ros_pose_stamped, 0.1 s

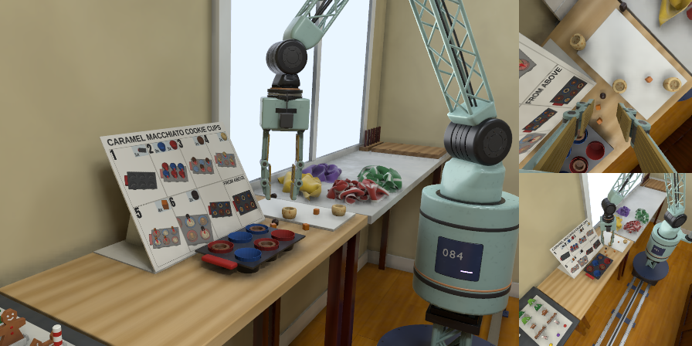R 509 -409 102, 2 0 -100, -58 82 -1, 55. Base. Camera 1518 131 397, -84 -50 -21, -52 85 2
pose: {position: {x: 0.5092, y: -0.4090, z: 0.1019}, orientation: {x: -0.304, y: 0.953, z: -0.002, w: 0.009}}
gripper: {position: 0.0546}
base: {forward: 0.0000, left: 0.0000, turn_left: 0.000}

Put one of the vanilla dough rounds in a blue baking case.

pose: {position: {x: 0.4689, y: -0.4107, z: 0.0969}, orientation: {x: -0.304, y: 0.953, z: 0.001, w: 0.000}}
base: {forward: 0.0002, left: 0.0000, turn_left: 0.000}
